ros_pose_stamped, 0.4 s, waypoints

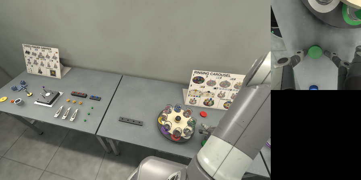R 386 -220 25, 2 0 -100, 99 -10 2, 54, tips 0 -40 176, 30 124 157, 0 37 178, -30 125 157. Base. Camera 16 176 854, 64 17 -75, 25 -97 0
pose: {position: {x: 0.3863, y: -0.2199, z: 0.0255}, orientation: {x: 0.743, y: 0.670, z: 0.005, w: 0.007}}
gripper: {position: 0.0542}
thumb: {thumb_x: 0.0000, thumb_y: -0.0402, thumb_z: 0.1758}
index: {index_x: 0.0303, index_y: 0.1242, index_z: 0.1574}
middle: {middle_x: 0.0000, middle_y: 0.0373, middle_z: 0.1779}
ring: {ring_x: -0.0303, ring_y: 0.1245, ring_z: 0.1572}
base: {forward: 0.0000, left: 0.0000, turn_left: 0.000}

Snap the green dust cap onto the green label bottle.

pose: {position: {x: 0.3861, y: -0.2193, z: 0.0249}, orientation: {x: 0.742, y: 0.670, z: 0.007, w: 0.008}}
gripper: {position: 0.0415}
thumb: {thumb_x: 0.0000, thumb_y: -0.0348, thumb_z: 0.1758}
index: {index_x: 0.0303, index_y: 0.1244, index_z: 0.1572}
middle: {middle_x: 0.0000, middle_y: 0.0310, middle_z: 0.1779}
ring: {ring_x: -0.0303, ring_y: 0.1237, ring_z: 0.1575}
base: {forward: 0.0000, left: 0.0001, turn_left: 0.000}
